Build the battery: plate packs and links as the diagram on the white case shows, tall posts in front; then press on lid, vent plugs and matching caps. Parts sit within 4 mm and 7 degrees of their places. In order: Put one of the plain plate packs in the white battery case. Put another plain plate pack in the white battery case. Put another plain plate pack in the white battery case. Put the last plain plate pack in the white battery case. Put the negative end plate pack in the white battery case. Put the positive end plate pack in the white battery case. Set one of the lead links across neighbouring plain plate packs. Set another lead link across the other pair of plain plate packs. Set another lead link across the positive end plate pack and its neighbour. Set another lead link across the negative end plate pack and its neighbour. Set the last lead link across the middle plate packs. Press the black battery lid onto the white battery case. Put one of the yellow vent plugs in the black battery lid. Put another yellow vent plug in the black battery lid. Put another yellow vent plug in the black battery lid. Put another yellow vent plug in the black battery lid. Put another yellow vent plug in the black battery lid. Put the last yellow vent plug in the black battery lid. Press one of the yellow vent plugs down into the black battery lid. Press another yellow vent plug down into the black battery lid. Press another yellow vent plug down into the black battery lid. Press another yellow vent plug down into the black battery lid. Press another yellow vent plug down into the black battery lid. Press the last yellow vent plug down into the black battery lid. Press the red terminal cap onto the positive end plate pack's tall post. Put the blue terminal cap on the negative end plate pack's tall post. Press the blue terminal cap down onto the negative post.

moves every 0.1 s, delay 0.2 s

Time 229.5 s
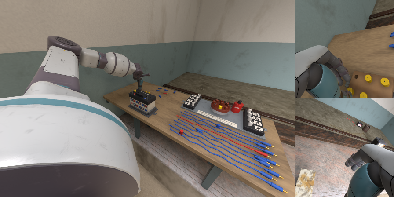C531 R667535232500600500594500533119t521486652i530630654m506630655e613551137 L481613478500600500507500400022t521463653i534421655m509421654e407517374 E570531

L500506500
hold
hold
hold
Lt500495500i500503500m500503500
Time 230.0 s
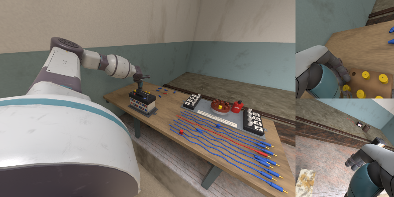C531 R667535232500600500594500533119t521486652i530630654m506630655e613551137 L481616478500600500507500400022t521463653i534421655m509421654e407518375 E570531

Lt500494500i500505500m500505500
Lt500494500
Lt501500500i500505500m500505500
L500501500t500501500i500505500m500505500
Li500505500m500505500
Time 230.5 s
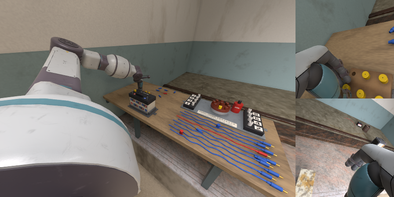C531 R667535232500600500594500533119t521486652i530630654m506630655e613551137 L481616478500600500507500400013t521459654i534426655m509426654e407518375 E570531

Li500505500m500505500
Li500506500m500501500
Lt501495499i499501499m500501499
Lt501489497i499502498m499503498
Lt502483495i498504497m499506497
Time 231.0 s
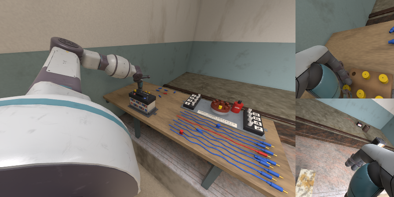C531 R667535232500600500594500533119t521486652i530630654m506630655e613551137 L481616478500600500507500400010t521461654i534432655m509430655e407518375 E570531

Lt501486496i499505498
L500499501i499506498
L500497501
L500495500
L500492500t501486496m500506497
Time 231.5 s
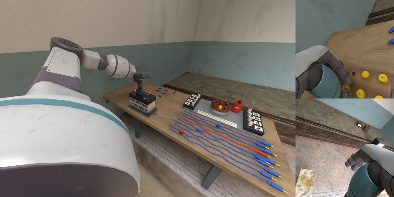C531 R667535232500600500594500533119t521486652i530630654m506630655e613551137 L481616478500600500507500400007t521458653i534431654m509431654e407518375 E570531

L500486499
L500478498
L500469494500498500500
L500463488500495500500
L500460479500491500500
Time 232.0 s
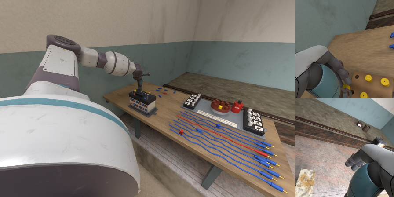C531 R667535232500600500594500533119t521486652i530630654m506630655e613551137 L481607477500600500508500400007t521458653i534431654m509430654e405514373 E570531

L500462470500487500500
L500467465500484500500e489486488
L500473462500483500500
L500480461500482500500
L500485461500482501500
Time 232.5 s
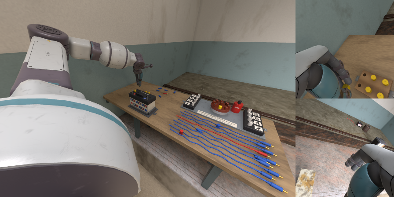C531 R667535232500600500594500533119t521486652i530630654m506630655e613551137 L481589462500600502531501405007t521458653i534431654m509430654e399506367 E570531

L501489461500482501500
L501491461500482501500
L500494461499482501500
L500496461499482501500
L500499464499484501500
